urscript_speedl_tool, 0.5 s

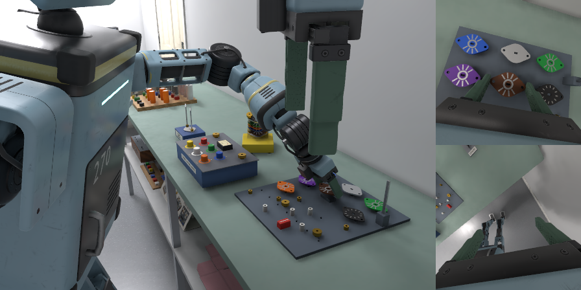R 78 106 326, 0 100 0, -2 0 -100, 110. L 284 502 900, 47 86 19, 39 0 -92, 74. Base. Camera 547, -2 37 93, 100 4 0

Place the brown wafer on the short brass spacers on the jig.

speedl(in_tool([0.000, 0.000, 0.000, 0.00, 0.00, 0.00]), a=5) # right
rq_move(0) # right
speedl(in_tool([0.018, -0.001, -0.033, 0.00, 0.00, 0.00]), a=5) # left
rq_move(94) # left
set_base([0.000, 0.000, 0.000])
